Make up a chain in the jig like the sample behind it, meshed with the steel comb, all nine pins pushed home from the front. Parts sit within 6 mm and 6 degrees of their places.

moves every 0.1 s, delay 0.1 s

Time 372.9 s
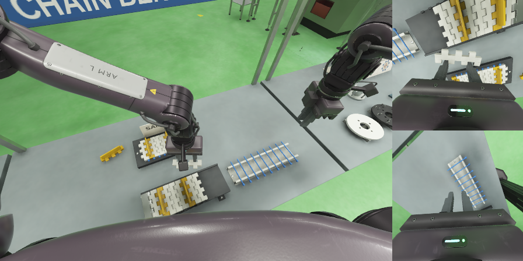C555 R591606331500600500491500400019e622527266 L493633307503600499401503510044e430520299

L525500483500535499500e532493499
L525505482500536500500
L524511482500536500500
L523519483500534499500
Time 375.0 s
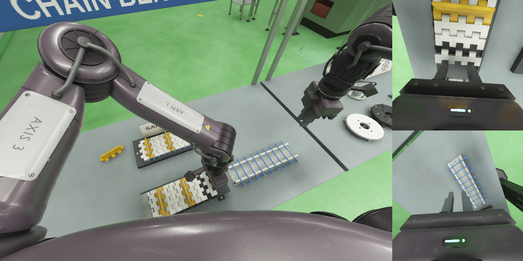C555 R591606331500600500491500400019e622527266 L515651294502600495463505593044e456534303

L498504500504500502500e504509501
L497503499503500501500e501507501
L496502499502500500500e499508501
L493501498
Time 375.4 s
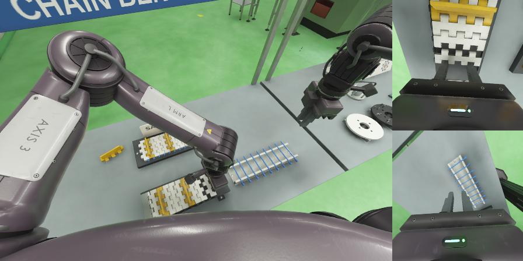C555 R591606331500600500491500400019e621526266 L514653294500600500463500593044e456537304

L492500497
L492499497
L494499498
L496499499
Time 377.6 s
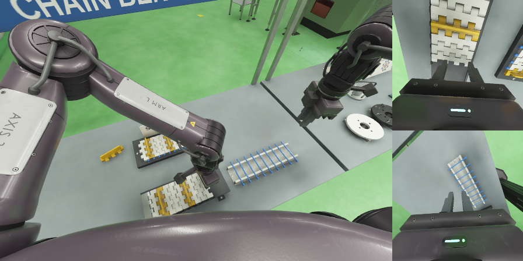C555 R591606331500600500491500400019e621527266 L504647296500600501451499587050e444534304

L445499518500474500500
L444499518500474500500
L445499518500474500500
L445500518500474500500e450507480
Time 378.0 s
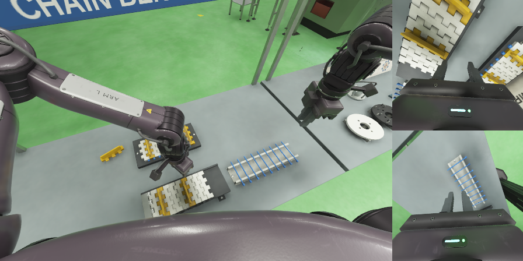C555 R591606331500600500491500400019e622527266 L480647304500600500421500561050e421533300

L445500518500474500500e450511476
L445500518500474500500e453516473
L444500518500474501500e461512473
L444500518500474501500e466513472
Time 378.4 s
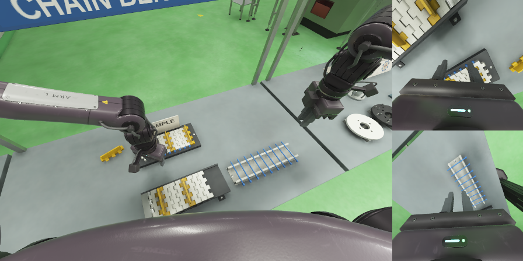C555 R591606331500600500491500400019e622527266 L456647313500600500403500525050e398538290

L445499519500474500500e470513472
L445502518500474500500e477508476
L445504518500474501500
L445508518500474501500
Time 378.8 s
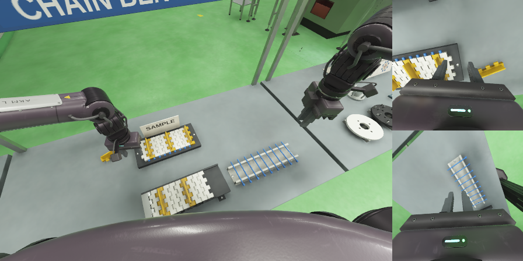C555 R591607331500600500491500400019e622527266 L432648322500600500401500484050e385543277

L447510518500475500500
L452511517501477500500
L460510514501481500500
L474506508500488501500
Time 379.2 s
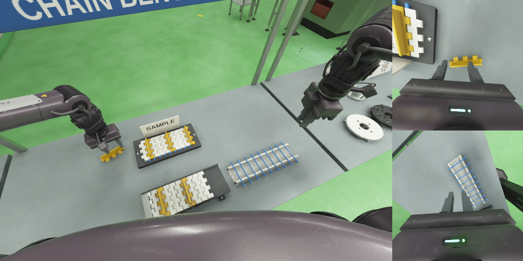C555 R591607331500600500491500400019e623527266 L408653330500600499415500448050e381546272

L487503503500494501500
L496500501
hold
hold
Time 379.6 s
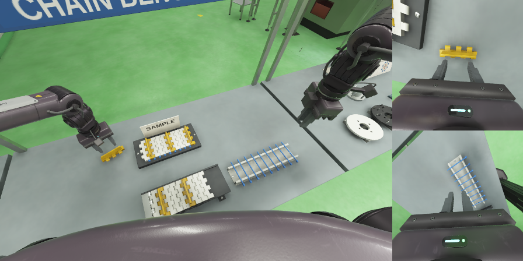C555 R591607331500600500491500400019e623527266 L401655332500600499422499438050e381548272

hold
hold
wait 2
L501499500
hold
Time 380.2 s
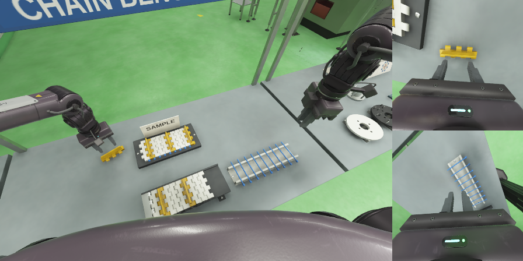C555 R591607331500600500491500400019e623527266 L401655333499600499421499438050e381548272

hold
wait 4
L499502497501499499500
L498505496501498499500
L498510497
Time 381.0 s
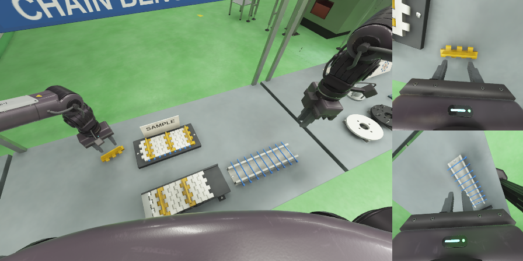C555 R591607331500600500491500400019e623527266 L401655333500600500422500438050e380548271

L500515499
L500518499
L500517499e506506510
L500512499
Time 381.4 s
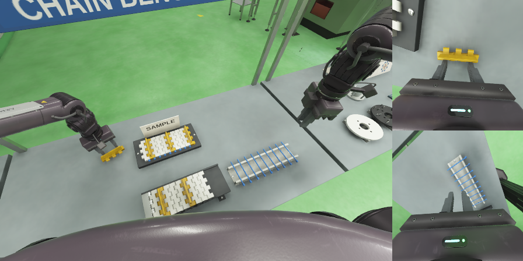C555 R591607331500600500491500400019e623527266 L400662332500600500422500437050e381551273

L500506499
L500502498
hold
hold
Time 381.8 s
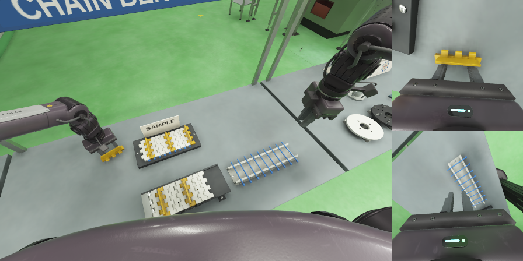C555 R591606331500600500491500400019e623527266 L400665332500600500422500437050e382551274

L500500499500499500484
hold
L500499499
hold
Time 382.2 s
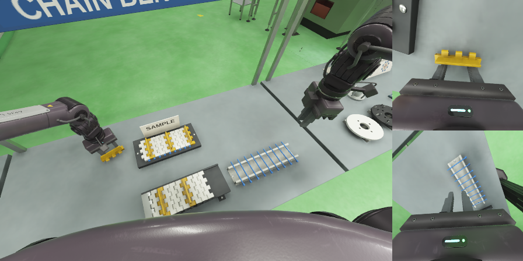C555 R591607331500600500491500400019e623527266 L400665332500600500423500436050e382551274

hold
hold
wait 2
L503494498500502500500
L509488496500505500500
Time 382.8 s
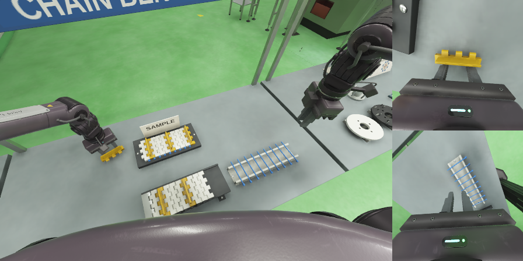C555 R591607331500600500491500400019e623527266 L401665332500600500423500437044e382551274

L522477492500510500500
L536467488500515499500
L547463485500520499500
L553463483500523500500e506482507
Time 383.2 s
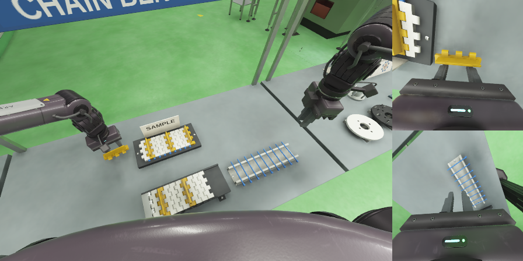C555 R591606331500600500491500400019e623527266 L413653328501600500412501452044e381547272

L555469483500525500500e511484514
L555477483500525499500e514488517
L555487483500524499500e520492523
L555495482499524499500e523496526
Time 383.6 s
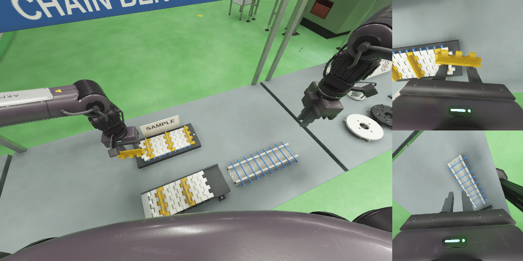C555 R591607331500600500491500400019e622527266 L437641321501600501401501488044e384540276

L555499482499525499500e528498529
L555500482500525499500e532499529
L555500482500524499500e537499529
L555500482500524499500
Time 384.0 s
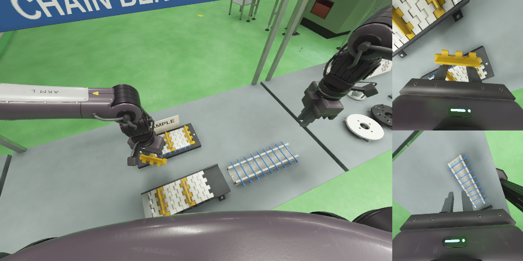C555 R591606331500600499491500400019e622527266 L462641314502600499404502526044e397538289

L555499482500524498500
L554499482499524499500
L553499482499524499500
L554499483500524499500
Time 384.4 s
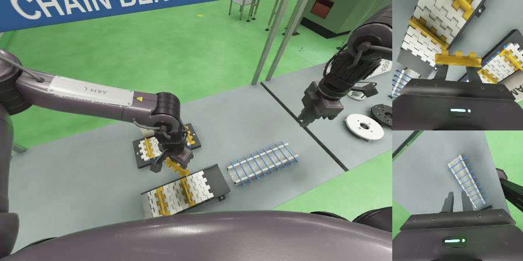C555 R591606331500600500491500400019e622527266 L487641306502600497420504560044e416539300

L554499483500525499500e555499511
L553500482499524499500e556498506
L548504484500521499500
L540508486500518499500
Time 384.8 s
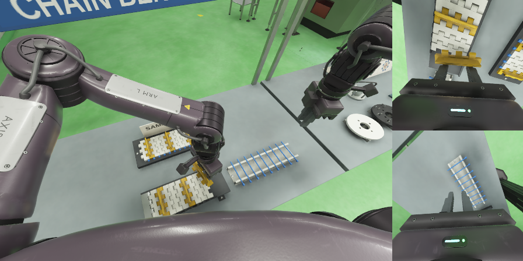C555 R591606331500600500491500400019e622526266 L511641299502600496448505585044e440539305

L526515490500513499500
L512520495500507499500
L503517498
L500509499
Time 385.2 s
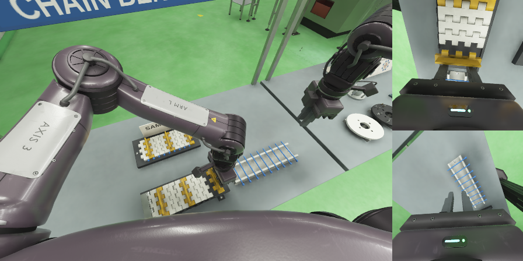C555 R591606331500600500491500400019e621526266 L521648295502600495463505593044e454543305

L499503499
hold
hold
hold
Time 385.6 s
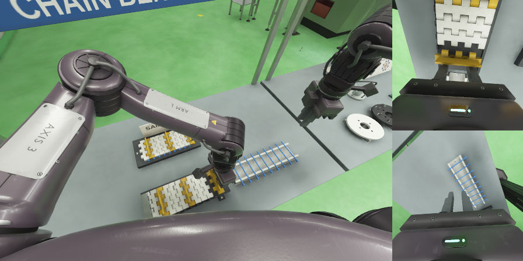C555 R591606331500600500491500400019e622527266 L521650295502600495463506593044e455545305

hold
hold
hold
L498499499
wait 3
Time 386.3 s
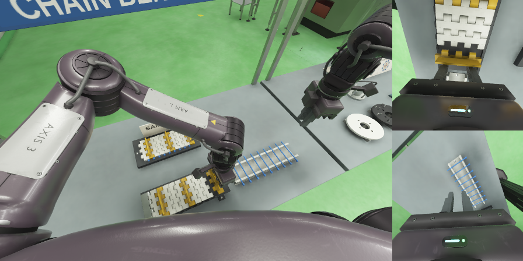C555 R591606331500600500491500400019e622526266 L521650296502600495462505592044e454544305

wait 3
L498501499
L498503500
L498503501
L498503500501500500500
L498504499503500501500
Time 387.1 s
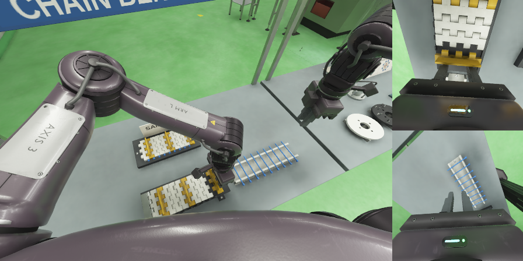C555 R591606331500600500491500400019e622526266 L520651296502600495463505593044e454545305

L497504499504500502500
L497503499503500501500
L496502498
L494500497501500500500
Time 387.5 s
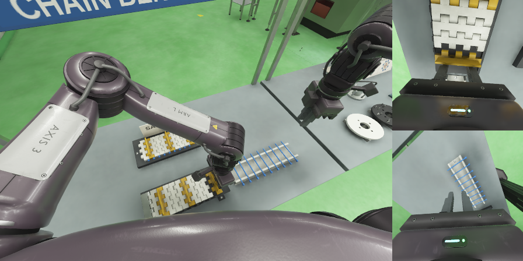C555 R591606331500600500491500400019e621526266 L519653296500600499462501593044e456546305

L492499497
L493499497
L494500498
hold
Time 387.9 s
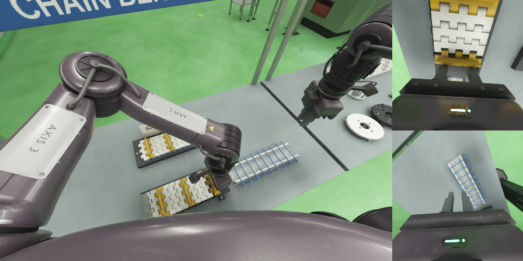C555 R591606331500600500491500400019e622526266 L517653295501600500462500593044e454545305

L498499499
hold
hold
L499499500500500500510
L499499500500500500506
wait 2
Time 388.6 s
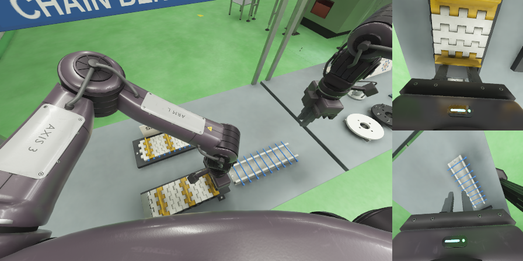C555 R591606331500600500491500400019e622526266 L517653295501600500462501593044e453545305

hold
hold
hold
hold
hold
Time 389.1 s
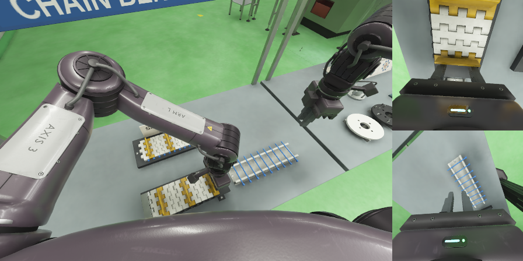C555 R591606331500600500491500400019e622526266 L517653295500600500462500593054e454545305

hold
L500499498
L500495498
L499488499
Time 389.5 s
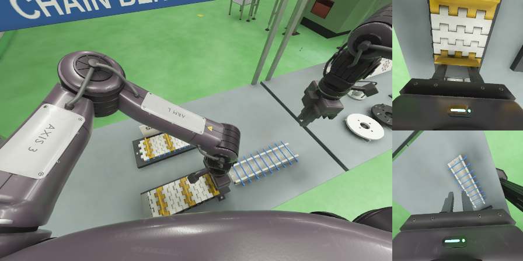C555 R591606331500600500491500400019e622526266 L517653295500600500462500593050e454545305

L499477500
L497470500
L485475501
L472484501
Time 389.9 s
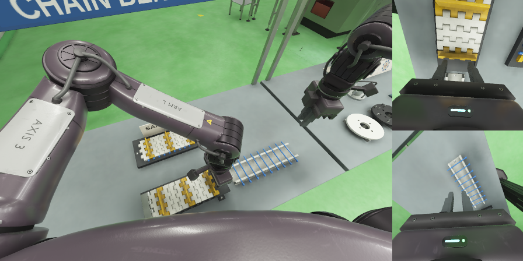C555 R591606331500600500491500400019e622527266 L516644295501600500462500593050e451540305

L457492503500499500500
L446498505
L441500505
L441500504e448491487
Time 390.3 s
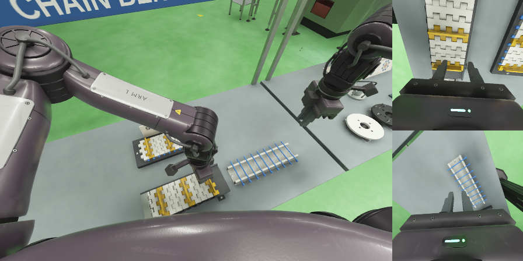C555 R591606331500600500491500400019e621526266 L499640297501600500462500592050e433535304

L441500504e449490482
L441500505
L440499505500499501500
L441499505
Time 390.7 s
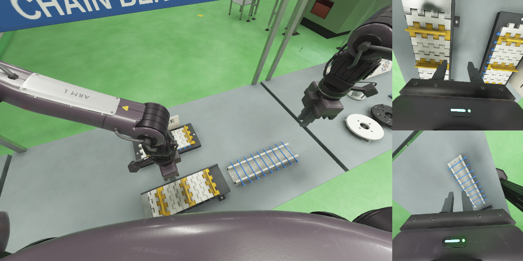C555 R591606331500600500491500400019e622527266 L473640300501600500462500592050e409532296

L442500505e449513462
L441500505e448522455
L439500504
L439499505
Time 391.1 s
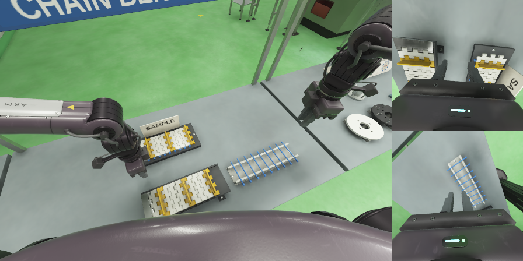C555 R591606331500600499491499400019e622527266 L447640302500600500461500592050e386536278

L441499505e473512455
L441500505e479513458
L441500505500499501500
L442500505
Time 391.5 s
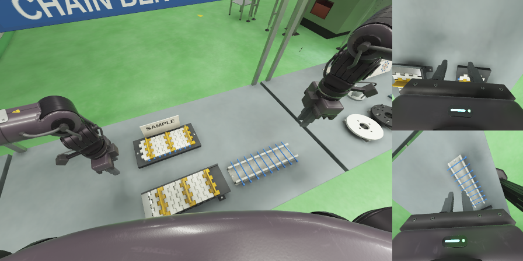C555 R591606331500600500491500400019e622527266 L420640305500600500461500592050e373541257

L448500504
L456499504
L471499503
L486499500
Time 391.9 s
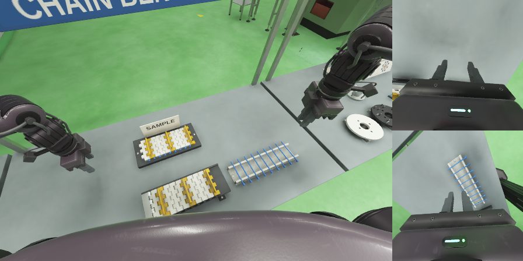C555 R591606332500600500491500400019e623527266 L397640307500600500460500592050e370545244

L496499499
hold
hold
hold
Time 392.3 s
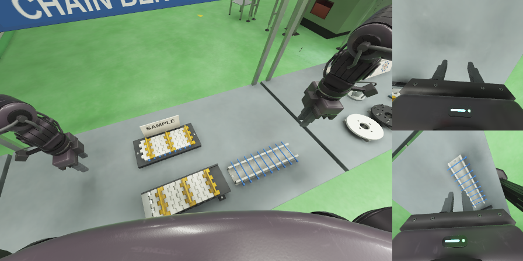C555 R591606332500600500491500400019e623527266 L394640308500600500460500592050e369545243

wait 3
L501500499
hold
L501499499
hold
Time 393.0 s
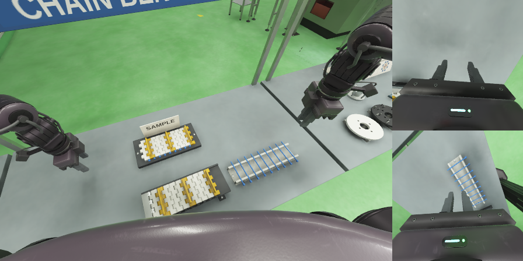C555 R591606331500600500491500400019e623527266 L394640308500600500460500592050e369545243

hold
B496500500
B486501500
B472502500
B458503501
